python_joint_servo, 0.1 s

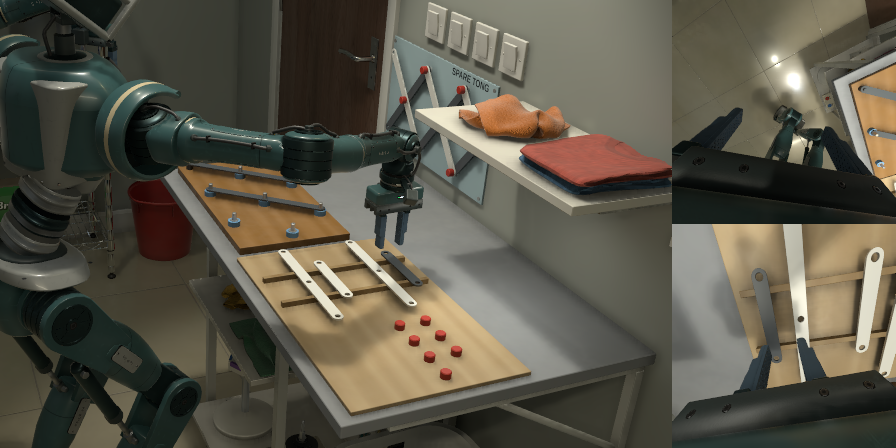R joints 110 76 -120 85 96 -80 117, 435 -506 79, 0 1 -100, -94 35 0, 37. L joints 122 81 -95 120 -72 110 -113, 330 358 253, 0 0 -100, 42 -91 0, 110. Torso joints 322. Base. Camera -916 -1443 862, 71 57 -42, 65 -76 7
right.servo_j([1.913, 1.328, -2.089, 1.485, 1.678, -1.393, 2.051])
right.gripper.move(0.037)
left.servo_j([2.122, 1.409, -1.654, 2.092, -1.254, 1.921, -1.969])
left.gripper.move(0.110)
torso.move(0.322)
base.move(0.000, 0.000, 0.000)

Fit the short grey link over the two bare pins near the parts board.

right.servo_j([1.872, 1.339, -2.073, 1.350, 1.682, -1.382, 1.978])
